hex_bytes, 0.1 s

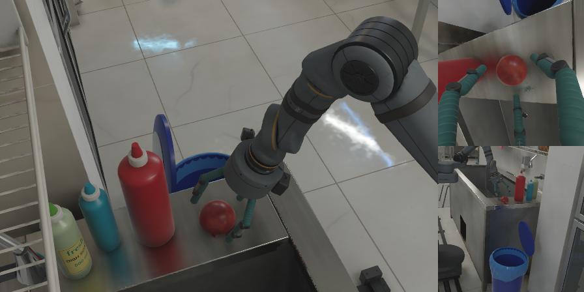R -37 908 664, -40 91 10, 64 20 74, 109. Base. Camera 1845, -3 73 68, 100 5 0

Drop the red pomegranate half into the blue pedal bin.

7FB801818800800800252800800800
